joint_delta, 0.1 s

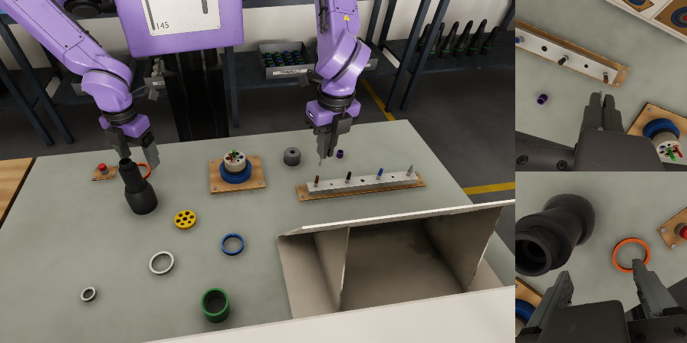R joints 134 24 30 113 -43 -54 102, 456 -165 91, 0 0 -100, -58 -82 0, 74. L joints 132 9 9 80 2 -62 33, 588 250 139, 1 0 -100, 13 -99 0, 4. Torso joints 736. Base. Camera 1044 -5 601, -67 15 -72, 23 97 -2

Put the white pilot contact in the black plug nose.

L553441507558549505616496 B500500500
